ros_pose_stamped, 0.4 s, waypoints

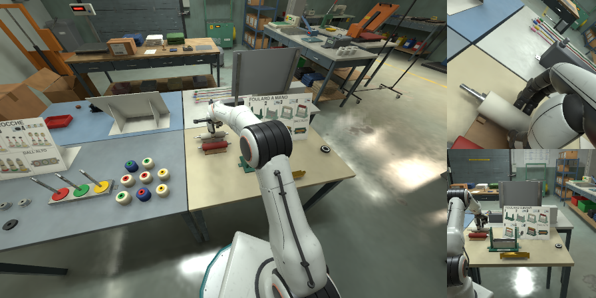R 688 489 875, -1 0 -100, 87 50 -1, 37, tips 21 39 176, 33 97 178, 9 97 178, -14 60 79, -31 60 72. Base. Camera 18 185 1542, 63 21 -74, 32 -95 0
pose: {position: {x: 0.6875, y: 0.4885, z: 0.8750}, orientation: {x: -0.500, y: -0.866, z: 0.004, w: 0.003}}
gripper: {position: 0.0368}
thumb: {thumb_x: 0.0215, thumb_y: 0.0390, thumb_z: 0.1760}
index: {index_x: 0.0331, index_y: 0.0971, index_z: 0.1776}
middle: {middle_x: 0.0087, middle_y: 0.0970, middle_z: 0.1777}
ring: {ring_x: -0.0142, ring_y: 0.0604, ring_z: 0.0793}
little: {little_x: -0.0311, little_y: 0.0596, little_z: 0.0723}
base: {forward: 0.0000, left: 0.0000, turn_left: 0.000}

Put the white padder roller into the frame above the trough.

pose: {position: {x: 0.6801, y: 0.4574, z: 0.9388}, orientation: {x: -0.605, y: -0.796, z: -0.002, w: 0.009}}
gripper: {position: 0.0222}
thumb: {thumb_x: 0.0245, thumb_y: 0.0691, thumb_z: 0.1661}
index: {index_x: 0.0314, index_y: 0.0822, index_z: 0.1735}
middle: {middle_x: 0.0081, middle_y: 0.0817, middle_z: 0.1723}
ring: {ring_x: -0.0144, ring_y: 0.0608, ring_z: 0.0789}
little: {little_x: -0.0306, little_y: 0.0595, little_z: 0.0722}
base: {forward: 0.0000, left: -0.0002, turn_left: 0.000}
